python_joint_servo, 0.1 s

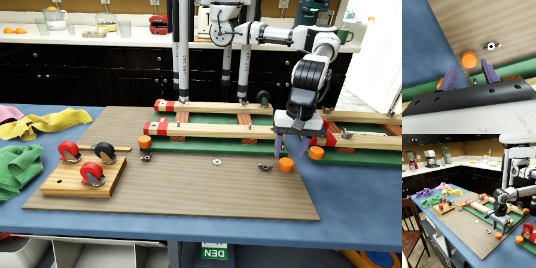R joints -52 92 93 96 89 87 -23, 771 37 863, 0 1 -100, -37 -93 -1, 54. Torso joints 616. Base. Camera 1240 -329 1263, -82 19 -54, 22 98 2
arm.servo_j([-0.907, 1.600, 1.621, 1.684, 1.555, 1.524, -0.393])
arm.gripper.move(0.054)
torso.move(0.616)
base.move(0.000, 0.000, 0.000)

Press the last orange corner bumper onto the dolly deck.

arm.servo_j([-0.910, 1.591, 1.623, 1.682, 1.557, 1.516, -0.388])
